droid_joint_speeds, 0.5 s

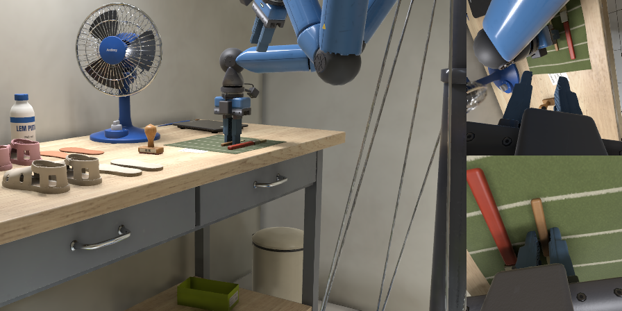R joints -23 24 62 0 -87 -68, 540 -23 864, 0 0 -100, 100 2 0, 16. L joints -28 1 142 0 -111 -92, 415 38 1137, 47 -25 -85, -74 42 -53, 30. Torso joints 794. Base. Camera -456 1414 1124, 56 -81 -17, -82 -57 1

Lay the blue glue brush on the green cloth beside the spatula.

[0.13, -0.10, 0.58, -0.01, -0.45, -0.04, 0.72, 0.00, 0.00, 0.00, 0.00, 0.00, 0.00, 0.68, 0.000, 0.000, 0.000, 0.000]
